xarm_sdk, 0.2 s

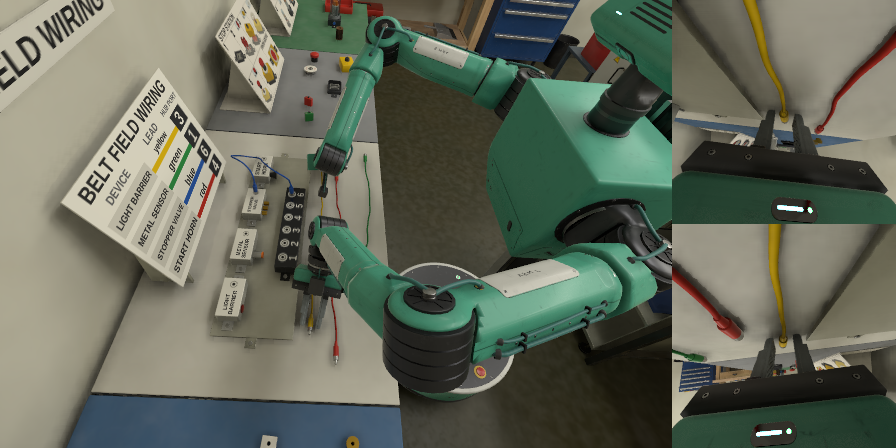R 585 -276 866, 10 -71 -70, 99 14 0, 26. L 586 256 866, 13 70 -70, -98 18 0, 26. Base. Camera 577 527 1591, -5 -61 -79, -100 -2 7
right.set_servo_cartesian([584.6, -276.5, 865.7, -180.0, 45.8, 98.2])
right.set_gripper_position(200)
left.set_servo_cartesian([585.8, 256.4, 865.6, 180.0, 45.7, -100.5])
left.set_gripper_position(198)
base.move(0.0, 0.0, 0.0)

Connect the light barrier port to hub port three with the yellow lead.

right.set_servo_cartesian([584.5, -278.1, 865.5, -180.0, 45.8, 98.3])
left.set_servo_cartesian([585.9, 255.4, 865.7, 180.0, 45.7, -100.5])
base.move(0.0, 0.2, 0.0)
